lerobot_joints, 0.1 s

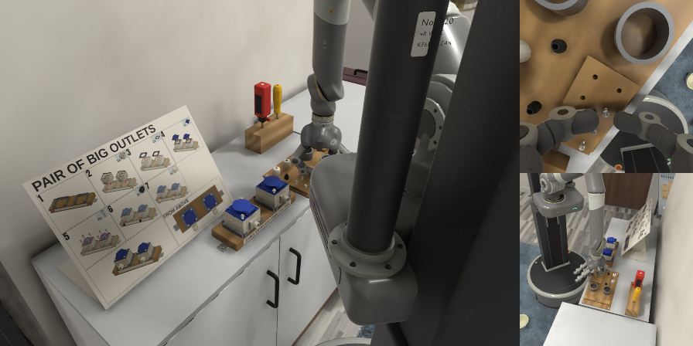R joints -16 49 -11 115 25 22 81, 536 79 29, -1 0 -100, -29 -96 0, 15, tips 0 -20 157, 30 124 157, 0 18 160, -30 124 157. Torso joints 780. Base. Camera -335 336 674, 81 -8 -58, -10 -99 -1
{"j1.pos": -16.3, "j2.pos": 49.0, "j3.pos": -10.8, "j4.pos": 114.8, "j5.pos": 25.2, "j6.pos": 21.8, "j7.pos": 81.1, "grip.pos": 10, "thumb_x.pos": 0.0, "thumb_y.pos": -20.2, "thumb_z.pos": 157.4, "index_x.pos": 30.3, "index_y.pos": 124.4, "index_z.pos": 157.2, "middle_x.pos": 0.0, "middle_y.pos": 17.7, "middle_z.pos": 159.7, "ring_x.pos": -30.3, "ring_y.pos": 124.4, "ring_z.pos": 157.3, "t1.pos": 780.3, "forward.pos": 0.0, "left.pos": 0.0, "turn_left.pos": 0.0}

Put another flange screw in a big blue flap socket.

{"j1.pos": -16.1, "j2.pos": 49.5, "j3.pos": -10.3, "j4.pos": 115.0, "j5.pos": 26.0, "j6.pos": 20.3, "j7.pos": 81.3, "grip.pos": 10, "thumb_x.pos": 0.0, "thumb_y.pos": -20.1, "thumb_z.pos": 157.5, "index_x.pos": 30.3, "index_y.pos": 124.4, "index_z.pos": 157.1, "middle_x.pos": 0.0, "middle_y.pos": 17.8, "middle_z.pos": 159.6, "ring_x.pos": -30.3, "ring_y.pos": 124.4, "ring_z.pos": 157.4, "t1.pos": 780.3, "forward.pos": 0.2, "left.pos": 0.0, "turn_left.pos": 0.0}
